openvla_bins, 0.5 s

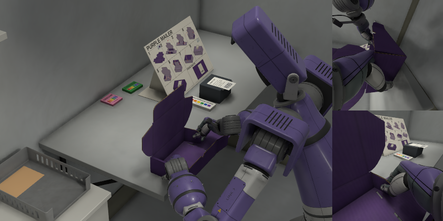R 126 107 2113, -57 63 52, 3 -62 78, 0, tips 25 44 122, 19 54 126, 4 51 124, -12 45 120. L 5 241 1935, -51 43 74, -55 50 -67, 22, tips 14 -29 124, 21 -65 125, 4 -66 125, -13 -67 121. Base. Camera 1273, 0 -84 -54

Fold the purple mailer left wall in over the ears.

128 128 128 128 128 128 0 128 128 128 128 128 128 128 128 128 128 128 128 128 122 124 128 128 128 84 129 131 129 128 125 128 128 126 129 128 125 128 128 128 128
